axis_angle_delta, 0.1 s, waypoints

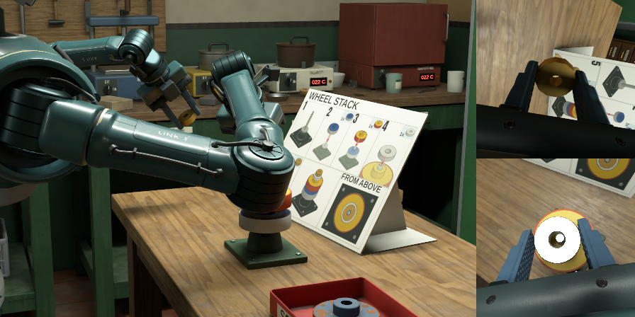R 502 -6 200, 47 38 -80, 62 -78 0, 49. L 478 345 218, 59 17 -79, 80 -8 59, 40. Base. Camera -119 -1277 513, 40 89 -22, 91 -41 0

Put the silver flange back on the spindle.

right position: 0.4 -0.1 -0.4; rotation: -0.01 -0.83 -0.55 0.5; gripper: 4.0
left position: 0.0 0.0 0.0; rotation: -0.49 0.87 0.06 0.2; gripper: 0.0
base: 0.0 0.0 0.0
